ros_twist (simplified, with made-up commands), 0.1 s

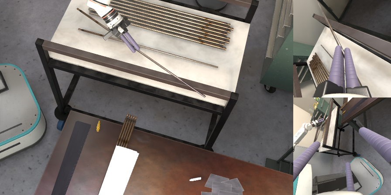R 414 -82 994, 17 89 -43, 97 -22 -8, 116. L 406 701 903, 73 32 -61, 7 -92 -40, 11. Camera 1229 244 2278, -39 25 -89, 47 88 4

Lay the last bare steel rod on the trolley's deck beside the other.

right_twist: {linear: {x: 0.000, y: 0.000, z: 0.000}, angular: {x: 0.00, y: 0.00, z: 0.00}}
right_gripper: {position: 0.116}
left_twist: {linear: {x: -0.129, y: 0.142, z: -0.050}, angular: {x: -0.03, y: 0.01, z: 0.69}}
left_gripper: {position: 0.000}
